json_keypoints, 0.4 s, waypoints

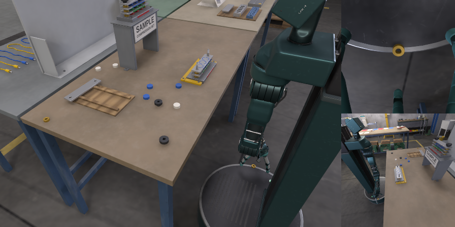R 30 -252 295, 0 0 -100, 92 -39 0, 148, tips 0 -84 153, 73 42 152, -73 42 152. Base. Camera 62 763 1442, 35 -68 -65, -89 -45 -2
{"arm": {"points": [30.1, -251.8, 415.1, -46.9, -219.2, 294.9, 107.4, -285.0, 295.2], "thumb": [0.0, -84.1, 152.8], "index": [73.2, 42.2, 152.2], "middle": [-72.5, 41.9, 152.3]}, "base": [0.0, 0.0, 0.000]}

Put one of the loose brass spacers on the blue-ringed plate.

{"arm": {"points": [33.4, -277.4, 385.6, -46.3, -221.3, 276.3, 107.8, -285.6, 259.8], "thumb": [0.0, -81.1, 151.8], "index": [70.2, 40.2, 152.2], "middle": [-69.6, 39.9, 152.3]}}
